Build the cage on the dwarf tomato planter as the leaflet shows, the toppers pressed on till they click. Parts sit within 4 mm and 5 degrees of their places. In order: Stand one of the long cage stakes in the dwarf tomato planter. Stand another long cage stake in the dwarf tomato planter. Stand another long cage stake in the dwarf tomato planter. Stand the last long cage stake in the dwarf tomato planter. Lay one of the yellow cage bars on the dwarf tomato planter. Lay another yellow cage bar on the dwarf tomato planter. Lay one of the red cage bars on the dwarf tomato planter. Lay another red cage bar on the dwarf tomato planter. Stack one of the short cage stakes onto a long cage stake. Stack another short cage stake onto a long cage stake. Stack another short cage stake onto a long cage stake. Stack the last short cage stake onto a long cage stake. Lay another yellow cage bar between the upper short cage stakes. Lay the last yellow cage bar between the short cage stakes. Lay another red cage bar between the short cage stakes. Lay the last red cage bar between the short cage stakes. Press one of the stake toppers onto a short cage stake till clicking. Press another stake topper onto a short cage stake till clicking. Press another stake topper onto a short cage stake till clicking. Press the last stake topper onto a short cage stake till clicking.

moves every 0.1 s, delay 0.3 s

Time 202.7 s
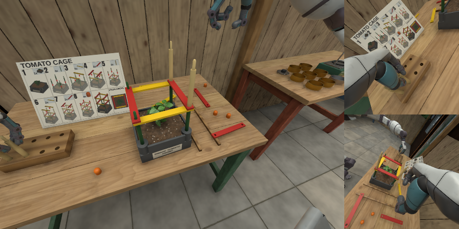C544 R549528386499600500402499479024t524528633i525589635m509555592e638539334 L367597319500600497484497401008t521457654i533427655m509428655e349551183 E468543

L500488500t501490496i499503498m499503497
L500480500t501489497i499505499m499505498
L500474500t501491497i499505499
L500476500
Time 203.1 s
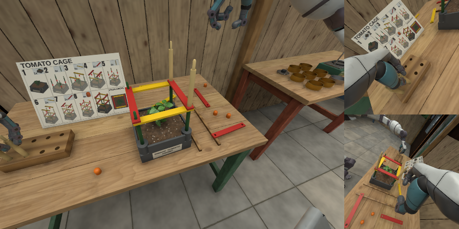C544 R549528386499600500402499479024t524528633i525589635m509555592e638539334 L367595319500600497484497401006t521455653i534429654m509430655e349551183 E468543

L500483500i499505498
L500491501
hold
L500500500
